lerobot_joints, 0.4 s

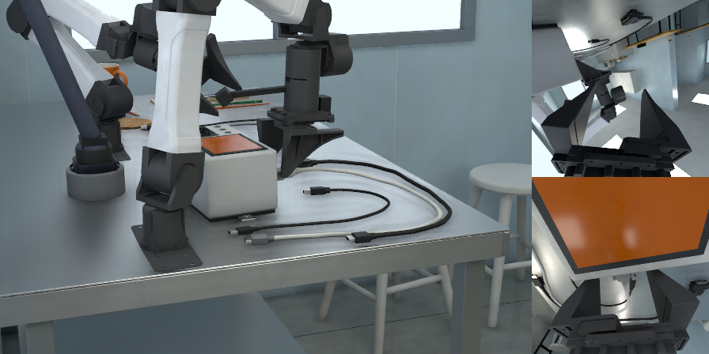R joints 27 8 109 66 88 20, 273 -167 67, -6 0 -100, -12 99 1, 75. L joints 51 -52 165 -9 92 -27, 262 93 130, 64 -73 -24, 74 50 45, 75. Camera -164 -1508 451, 29 92 -28, 95 -30 -1
{"right_j1.pos": 27.4, "right_j2.pos": 8.5, "right_j3.pos": 108.6, "right_j4.pos": 65.9, "right_j5.pos": 88.4, "right_j6.pos": 20.4, "right_grip.pos": 100, "left_j1.pos": 50.7, "left_j2.pos": -51.7, "left_j3.pos": 164.9, "left_j4.pos": -9.0, "left_j5.pos": 91.8, "left_j6.pos": -26.9, "left_grip.pos": 100}

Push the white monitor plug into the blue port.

{"right_j1.pos": 27.4, "right_j2.pos": 8.2, "right_j3.pos": 100.2, "right_j4.pos": 70.3, "right_j5.pos": 90.0, "right_j6.pos": 20.3, "right_grip.pos": 100, "left_j1.pos": 50.7, "left_j2.pos": -51.7, "left_j3.pos": 164.9, "left_j4.pos": -9.0, "left_j5.pos": 91.8, "left_j6.pos": -26.9, "left_grip.pos": 100}
